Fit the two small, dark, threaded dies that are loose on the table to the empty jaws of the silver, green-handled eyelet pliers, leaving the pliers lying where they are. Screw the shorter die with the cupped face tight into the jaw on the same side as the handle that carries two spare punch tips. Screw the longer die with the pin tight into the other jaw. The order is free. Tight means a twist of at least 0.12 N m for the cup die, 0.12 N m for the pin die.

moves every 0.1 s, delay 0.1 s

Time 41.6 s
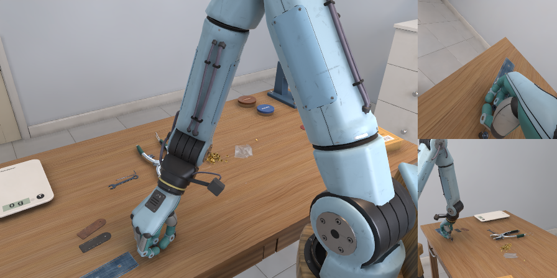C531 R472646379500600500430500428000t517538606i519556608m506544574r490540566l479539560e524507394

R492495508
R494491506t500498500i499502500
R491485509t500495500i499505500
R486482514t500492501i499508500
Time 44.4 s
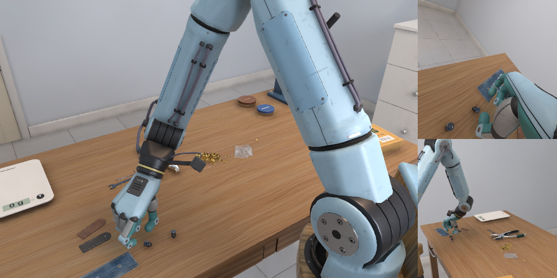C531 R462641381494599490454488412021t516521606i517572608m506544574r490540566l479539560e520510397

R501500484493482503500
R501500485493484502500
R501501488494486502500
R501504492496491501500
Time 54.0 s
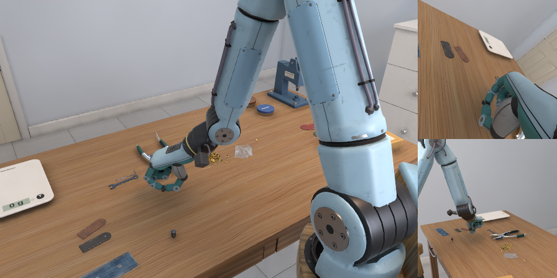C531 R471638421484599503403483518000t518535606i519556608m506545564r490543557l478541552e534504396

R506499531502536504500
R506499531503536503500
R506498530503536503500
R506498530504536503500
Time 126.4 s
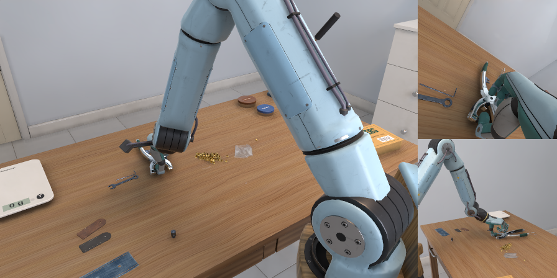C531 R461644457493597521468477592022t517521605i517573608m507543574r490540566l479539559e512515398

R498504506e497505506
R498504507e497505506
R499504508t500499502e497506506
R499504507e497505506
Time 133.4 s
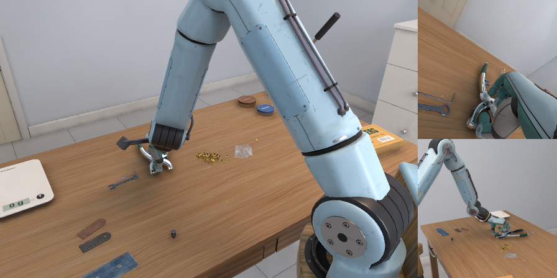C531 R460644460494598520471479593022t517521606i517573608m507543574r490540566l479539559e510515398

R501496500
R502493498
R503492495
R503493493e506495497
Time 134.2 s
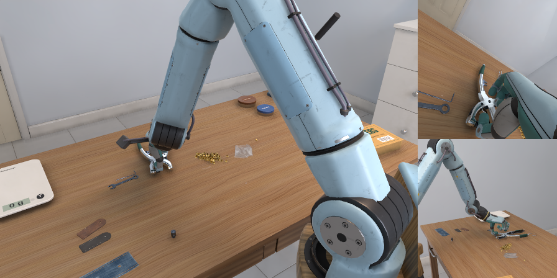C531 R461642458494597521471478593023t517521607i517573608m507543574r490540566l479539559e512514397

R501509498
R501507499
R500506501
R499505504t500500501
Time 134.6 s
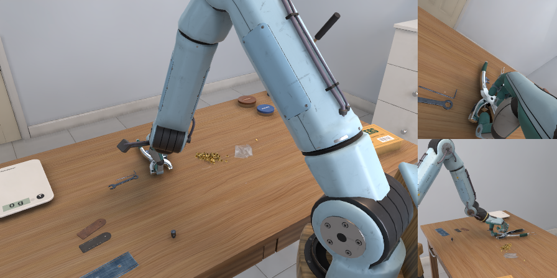C531 R461644457493597521471478593022t516521605i517573608m507543574r490540566l479539559e511515398

R499504507
R498504508t501499502
R499504508
R499504507t501499502
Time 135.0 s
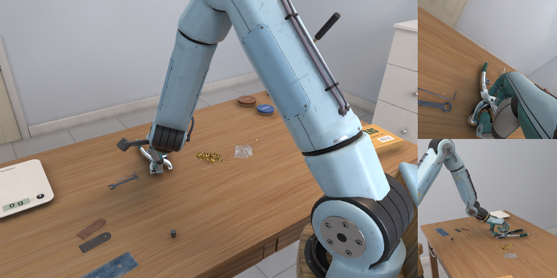C531 R460644459494598521471478593021t516522605i517573608m507543574r490540566l479539559e511515398

R499502505t501499502
R500500503
R500497500
R501493498
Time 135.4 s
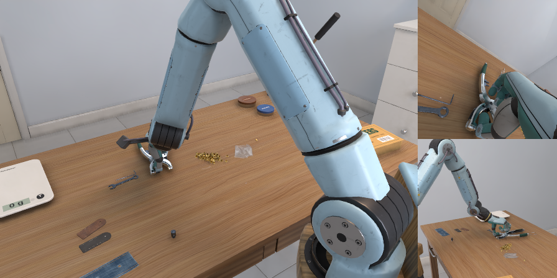C531 R460644461494598520471479593023t517521607i517573608m507543574r490540566l479539559e511515399

R502492494
R503492492
Rt500500499
hold
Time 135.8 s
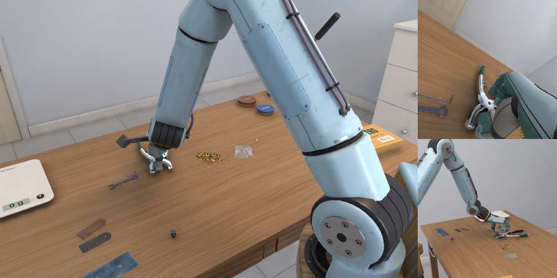C531 R460642460494598521471478593022t517521607i517573608m507543574r490540566l479539559e512514397

R501498498
hold
hold
R501500497500501500500
R502501495
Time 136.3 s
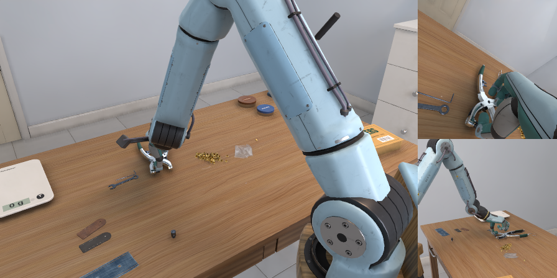C531 R461642459494597521471478593022t517521607i517573608m507543574r490540566l479539559e512514397

R502505494
R502507496500501501500
R501509498
R500507500
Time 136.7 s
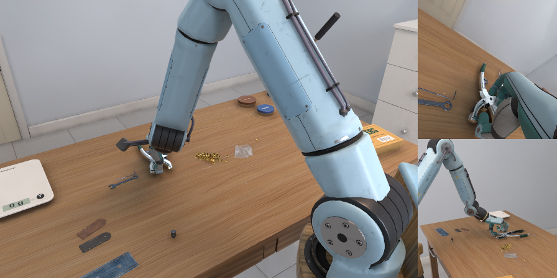C531 R461643457493597521472478593022t517521606i517573608m507543574r490540566l479539559e511514397

R500505502
R499504504t500500501
R499504506
R499504508t500499502
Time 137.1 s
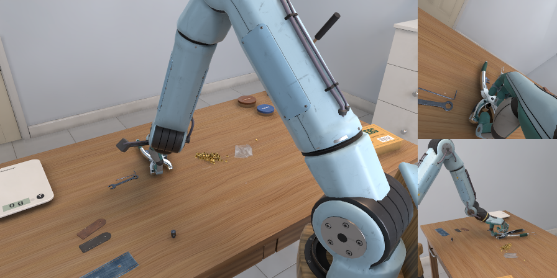C531 R461644458493598521472478594021t516522605i517573608m507543574r490540566l479539559e510515398

R499504508
R499504507
R499502505t500499502
R500500503
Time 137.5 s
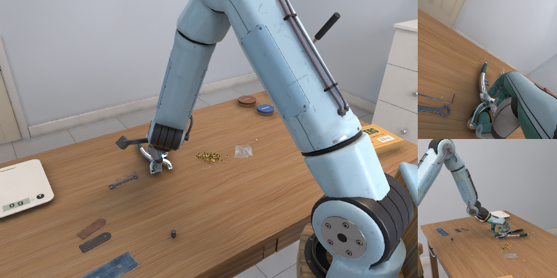C531 R460644460493598520472479594022t516521606i517573608m507543574r490540566l479539559e510515398

R501496501
R502493498
R503492495
R503493492
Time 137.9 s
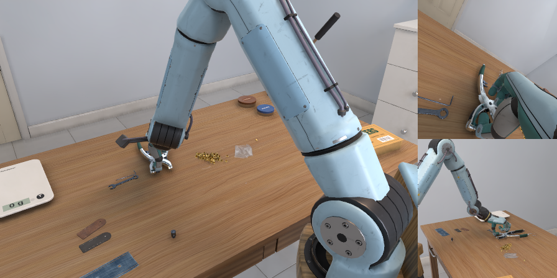C531 R460643460493598521473478594023t517520607i517573608m507543574r490540566l479539559e511515398

R503496491t500501499
R502499491
R502504494
R501507496
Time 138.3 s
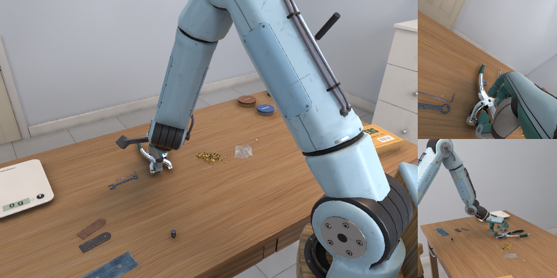C531 R461642458493597521473478594022t517521607i517573608m507543574r490540566l479539559e511514396

R501508498
R500507499
R500505502
R499505505
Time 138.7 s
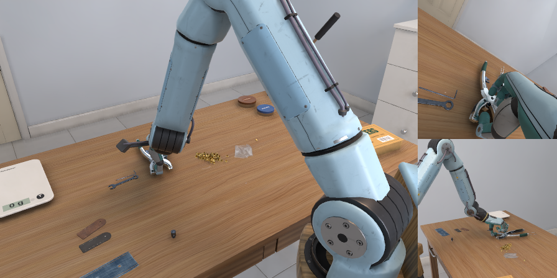C531 R461644457493597521473478594021t516522605i517573608m507543574r490540566l479539559e510515397

R499504507t501499501
R499504507t501499502
R499504507
R499504507
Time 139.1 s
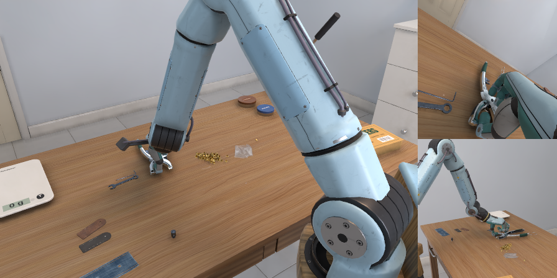C531 R460644459493598521472478594021t516522605i517573608m507543574r490540566l479539559e510515398

R499502505t501499502
R500499503
R501496501t501499502
R501493498
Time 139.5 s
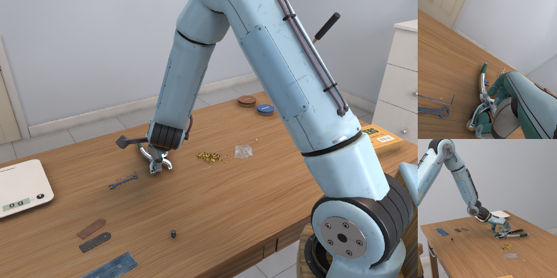C531 R460644460493598520472479594023t517520607i517573608m507543574r490540566l479539559e510515398

R502492495
R503492493t500500499
R503494494t499501499
Rt499501499
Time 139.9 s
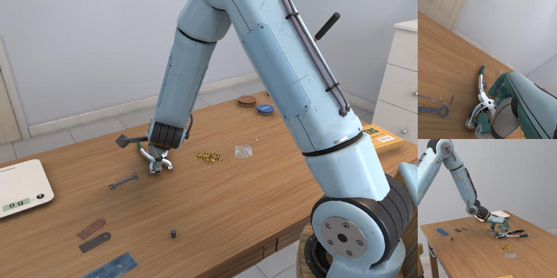C531 R460642459493597521472478594023t517520607i517573608m507543574r490540566l479539559e511514396

hold
Rt500500499
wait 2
R501500497
R502502495501500499500
R501506495e498503505
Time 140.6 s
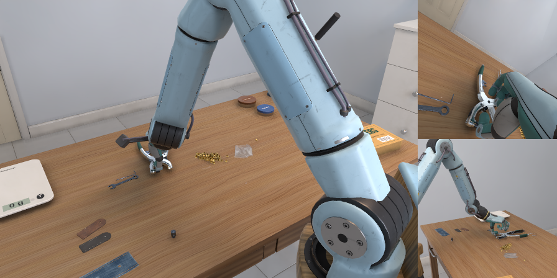C531 R461641459493597521473478593022t516521606i517573608m507543574r490540566l479539559e511514396

R501508497e497505507
R501509499500500500500
R501507499
R500505502
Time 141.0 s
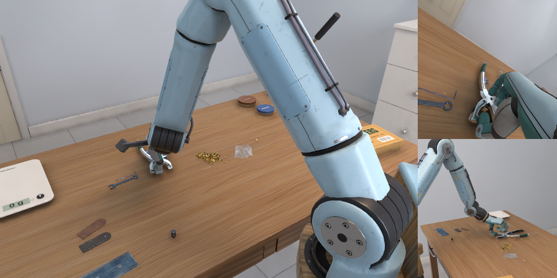C531 R461644458494597522472477593022t516521606i517573608m507543574r490540566l479539559e510515397

R500504504
R499504507t501499502
R499504508
R499504508
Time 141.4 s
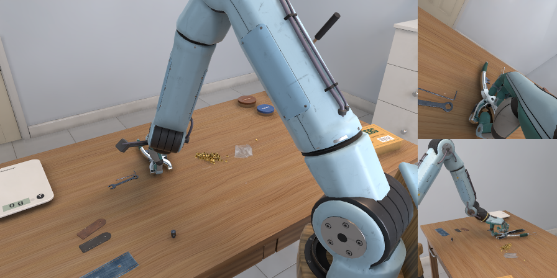C531 R460644458494598521472478593021t516522605i517573608m507543574r490540566l479539559e510515398

R499504507t501499503
R500502505
R500500503
R501497500
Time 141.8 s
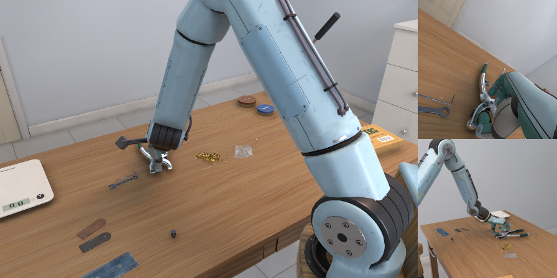C531 R460644460494598521472478594022t516521607i517573608m507543574r490540566l479539559e510516398

R501493498
R502492495t500501500
R503493492t500500499
R503496491
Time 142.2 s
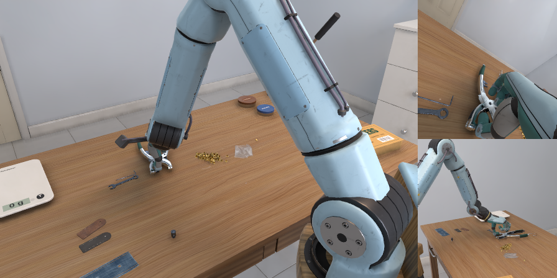C531 R460643460494598521472478593022t517521608i517573608m507543574r490540566l479539559e511515397

R503499491t500500499
R502504494
R502507496
R501509498
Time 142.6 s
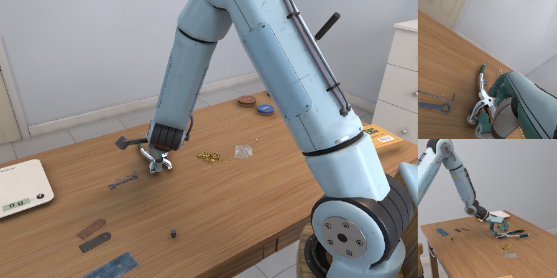C531 R461642458494597522472477593022t517521607i517573608m507543574r490540566l479539559e511514396

R501508500
R500506502
R500505505t500499501
R499504507
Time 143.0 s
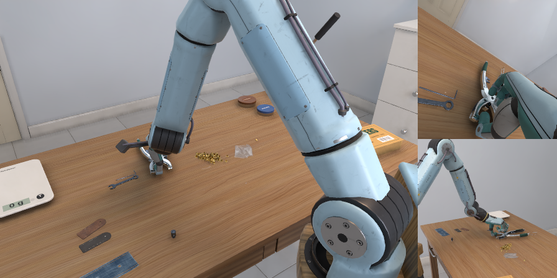C531 R461644457494597522472477593021t517522605i517573608m507543574r490540566l479539559e510515397

R499504507t500499502
R499502505
R500499503t500499503
R501496502
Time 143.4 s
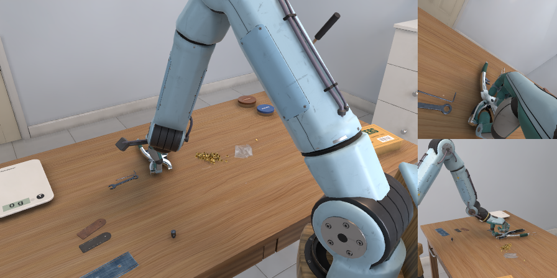C531 R460644459494598521472478594021t516522605i517573608m507543574r490540566l479539559e510515398

R501493500t500499502
R502491498
R502491496
R502492496t500501499
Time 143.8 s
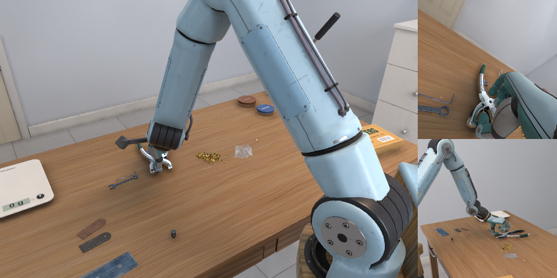C531 R460643459494598521472478593023t517520608i517573608m507543574r490540566l479539559e511515397

hold
hold
Rt500500499
hold
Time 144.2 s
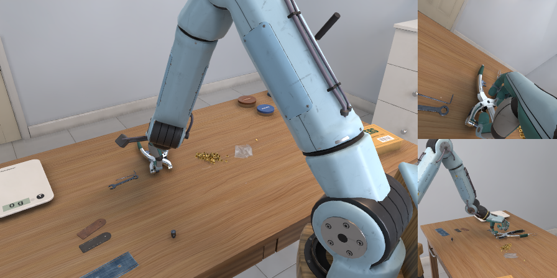C531 R461641459494597522472477593022t517521606i517573608m507543574r490540566l479539559e511513396

hold
R503490490t500503500i500497500
R507482478500501500500t501505500i501495500
R514475458499505500500i501495500
R519474443497511500500i500495500
R523481430495519500500i500495500e514477455
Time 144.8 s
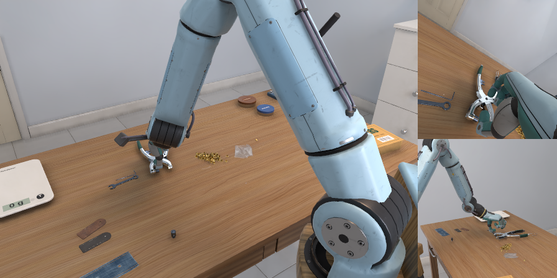C531 R462637453494597522474477594016t517525606i517568608m507543574r490540566l479539559e514510390

R525490425493526499500t500502500i501495500e509483460
R527498422492530499500t500503500i501495500
R528503420491533499500t500504500i501495500
R528505419491534500500t500504500i500495500
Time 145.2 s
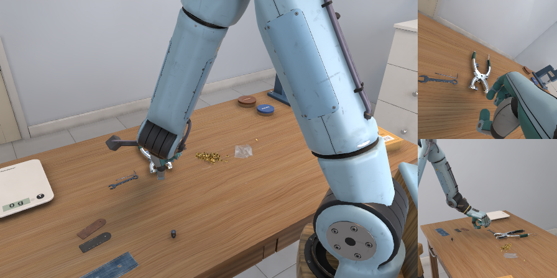C531 R469632431498599517497483598010t517528606i518562608m507543574r490540566l479539559e517503377

R528506420491534501500t500504500i500495500
R528506420491534501500t500503500i500497500
R527506422491534502500t500503500
R523505432493530502500t500503500
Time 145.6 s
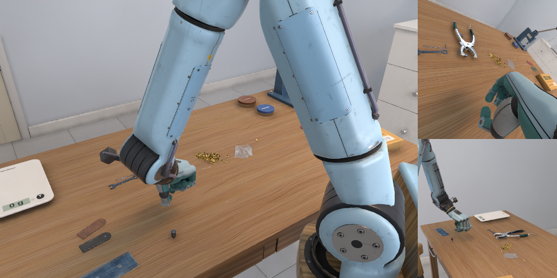C531 R478634405501600508533492594002t517533607i518557608m507543574r490540566l479539559e517502369

R519504445494524502500t500504500
R513502465496515501500t500500499i500499499
Rt501502498i501496498m500500498r500501498l500500499
Rt500501500i500500501m499500500r500501500l500499500
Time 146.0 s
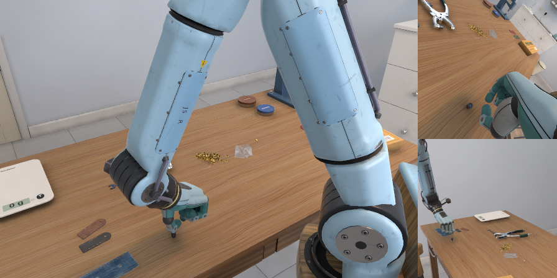C531 R485636386500600501558499581000t517536606i519556608m507543574r490540566l479539559e516501365

Rt500501500i500499500
Rt500503499i500498499m500500498r500500498l500500498
Rt500501500i500501500m500500501r500499500l500501500
R499505501m500500501l500500501
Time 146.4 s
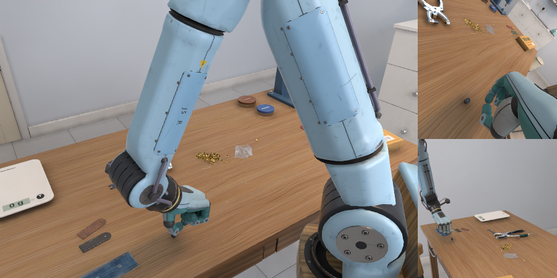C531 R485636384500600500560500580000t518538605i519554607m506543573r490541565l478539558e517501365

R497515503
R496524504t500500501
R496530504
R496526503
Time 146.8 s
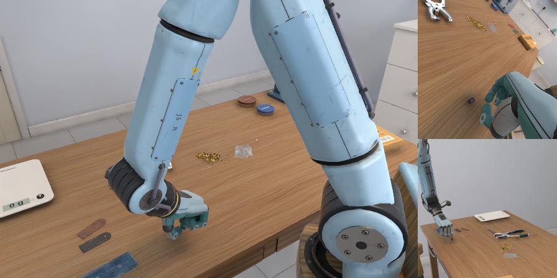C531 R484641385500600500561500580000t518538606i519556608m506543574r490540566l478539560e512503366

R496517504
R494507505
R490501508
R490497508
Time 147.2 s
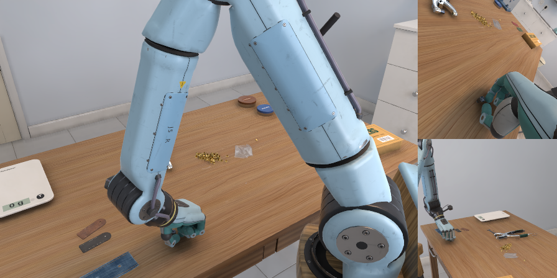C531 R483647387500600500561500580000t518538607i519556608m506543574r490540566l478539560e505508368

R493493506
R498489501t500496500i499504500
R502485498t500492501i499507500
R504485495t500491501i499509500
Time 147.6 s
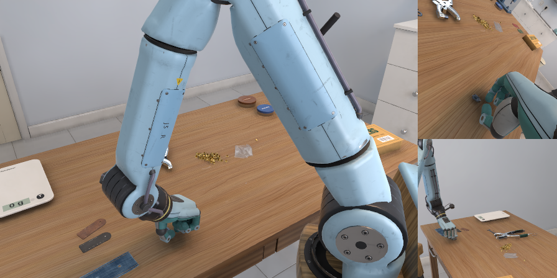C531 R480645388500600500561500580000t518536607i518558608m506543574r490540566l478539560e506508369

R506489495i499506500
R505494495t500497499
R504498497
hold
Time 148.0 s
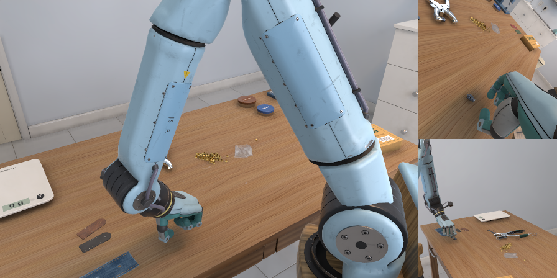C531 R482642387500600500561500580011t518528607i517565608m506543574r490540566l478539560e509505368

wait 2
R501499503502501499500t500498500i500502500
R501499508504503497500t499495500i499505500
R500499514506505495500t499493501i499507500
R500499519508506493500t499495500
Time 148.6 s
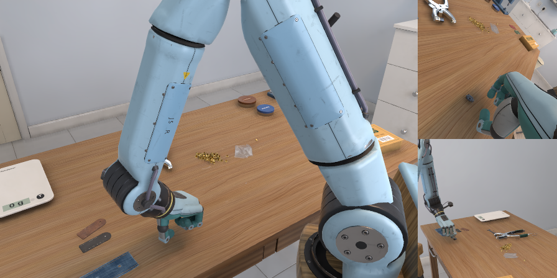C531 R482642388501600502561498579014t518526606i517568608m506543574r490540566l478539560e509506368

R500499521509507492500
R500499522509507492500
R500499520509507493500
R500500516507505494500
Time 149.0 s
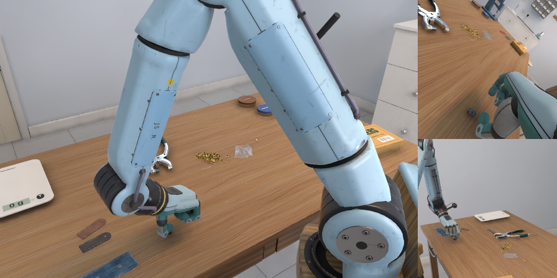C531 R482642394510599510566486574022t517521606i516573608m506543574r490540566l478539560e503509369

R501504510505503496500
R501509505
R501511501
R501511500
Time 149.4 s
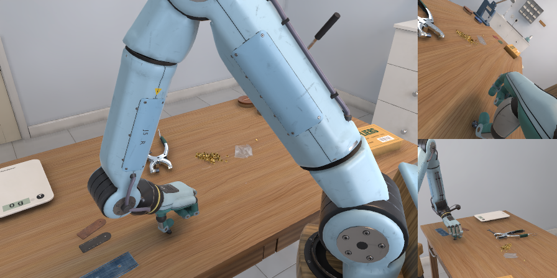C531 R482643399516598516568478569022t517521606i516573608m506543574r490540566l478539560e498513371

R499507498
R498505497t500499501
R498502497
R499498498
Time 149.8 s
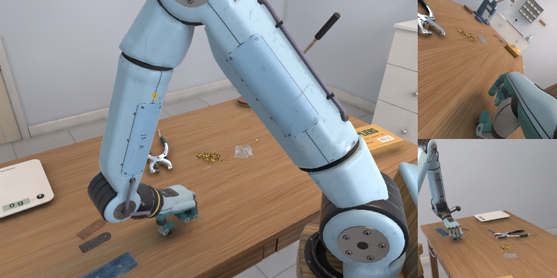C531 R482645399515598516569478569020t516523605i516573608m506543574r490540566l478539560e496514371

R501493499t501496503
R501489498500500500500t501499502i500498500
R501489492497500502500t501504500i501495500
R500490486494500505500
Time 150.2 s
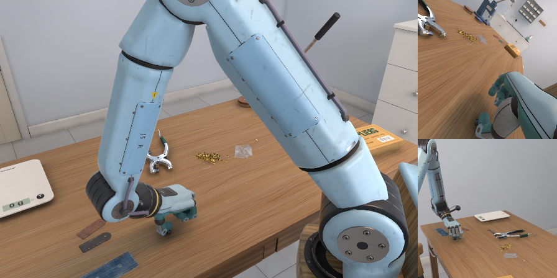C531 R481643398515598516569478569022t517521607i517573608m506543574r490540566l478539560e497513371

R500493481492500508500t500504500i500495500
R500494479491500509500i500497500
R500495478491500510500t500502500
R500495479491500509500t500502500
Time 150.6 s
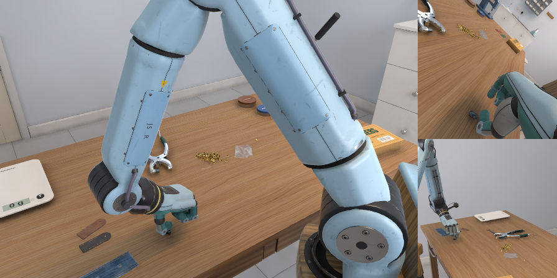C531 R481641393509599508570488571014t517526607i517567608m506543574r490540566l478539560e503509370

R500497484493500507500t500500499i500497499r500501500
Ri500499500
Rt500500499i500499500
Rt500503499i500497499m500500498r500500498l501501498
